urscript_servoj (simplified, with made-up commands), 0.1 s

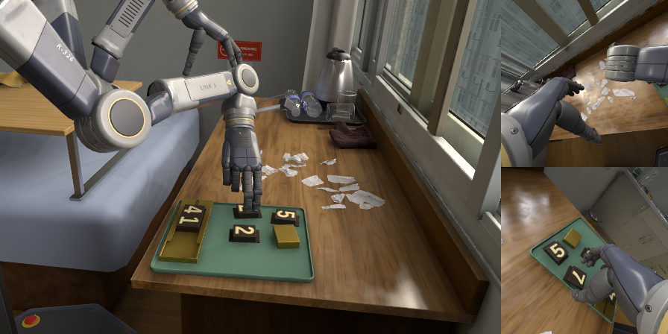R joints -14 44 -34 52 -7 -113 125, 512 -88 43, 0 0 -100, -2 -100 0, 60, tips 15 9 124, 24 84 126, 6 84 125, -10 40 66, -22 40 59. L joints -47 37 42 121 -27 -107 -14, 453 143 252, 0 0 -100, -100 0 0, 96, tips 15 12 123, 21 -106 124, 4 -106 125, -13 -107 122, -28 -104 102. Torso joints 593. Camera 378 -798 439, 17 89 -41, 99 -17 5
right: servoj([-0.2470, 0.7595, -0.5909, 0.8993, -0.1225, -1.9725, 2.1881])
right: rq_move(96)
right: set_thumb([0.015, 0.009, 0.124])
right: set_index([0.024, 0.084, 0.126])
right: set_middle([0.006, 0.084, 0.125])
right: set_ring([-0.010, 0.040, 0.066])
right: set_little([-0.022, 0.040, 0.059])
left: servoj([-0.8216, 0.6378, 0.7308, 2.1072, -0.4628, -1.8677, -0.2515])
left: rq_move(0)
left: set_thumb([0.015, 0.012, 0.123])
left: set_index([0.021, -0.106, 0.124])
left: set_middle([0.004, -0.106, 0.125])
left: set_ring([-0.013, -0.107, 0.122])
left: set_little([-0.028, -0.104, 0.102])
set_torso([0.593])

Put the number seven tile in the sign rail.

right: servoj([-0.2524, 0.7538, -0.5892, 0.8843, -0.1227, -1.9558, 2.1965])
right: rq_move(110)
right: set_thumb([0.015, 0.014, 0.124])
right: set_index([0.024, 0.080, 0.126])
right: set_middle([0.006, 0.079, 0.125])
